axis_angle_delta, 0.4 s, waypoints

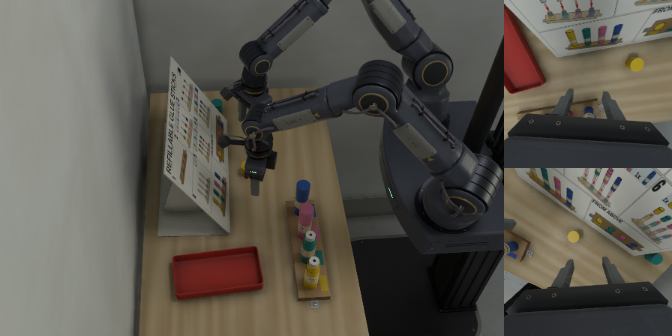R 534 -173 147, 6 5 -100, 60 -80 0, 54. L 527 21 128, 0 0 -100, -29 -96 0, 55. Base. Camera 636 1059 1430, -6 -64 -77, -100 7 1

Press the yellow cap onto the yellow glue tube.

right position: 5.6 -13.2 -2.7; rotation: 0.35 -0.47 0.81 3.6
left position: 1.6 -12.6 -4.7; rotation: -0.90 -0.43 -0.03 0.3
base: 0.0 0.0 0.0
